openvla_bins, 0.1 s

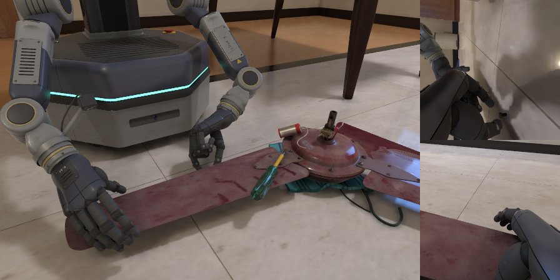R -150 129 491, 57 63 53, 40 35 -85, 96, tips 15 -24 117, 21 117 117, 4 118 118, -13 118 115, -28 114 94. L -7 65 646, 6 98 -19, 98 -3 18, 11, tips 15 -29 124, 15 -65 125, 6 -43 75, -10 -40 66, -21 -39 60. Camera 422, 1 -86 -52

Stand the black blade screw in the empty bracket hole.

130 130 129 128 128 128 255 128 128 128 128 127 129 128 125 130 128 125 131 128 126 130 128 131 127 128 128 128 30 128 128 128 128 128 128 128 128 128 128 128 128 128 128 128
